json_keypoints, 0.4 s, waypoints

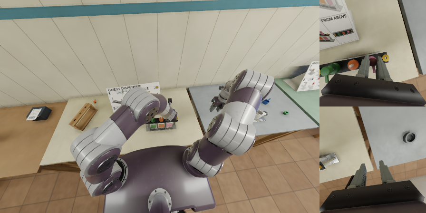R 368 -456 1068, 0 1 -100, -10 -99 -1, 38. L 390 -139 1024, 43 -19 -88, -40 -92 0, 22. Base. Camera 13 -13 1709, 56 -8 -82, -14 -99 0
{"right": {"points": [368.4, -456.4, 1187.9, 371.2, -426.7, 1068.1, 365.1, -484.6, 1067.8]}, "left": {"points": [338.4, -116.8, 1129.8, 381.4, -158.3, 1023.6, 398.2, -119.9, 1023.7]}, "base": [0.0, 0.0, 0.000]}

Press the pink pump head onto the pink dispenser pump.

{"right": {"points": [367.8, -456.1, 1188.2, 370.6, -426.4, 1068.4, 364.6, -484.4, 1068.0]}, "left": {"points": [338.4, -116.7, 1123.9, 385.8, -148.4, 1017.9, 394.0, -129.7, 1017.9]}, "base": [0.0, 0.1, 0.000]}
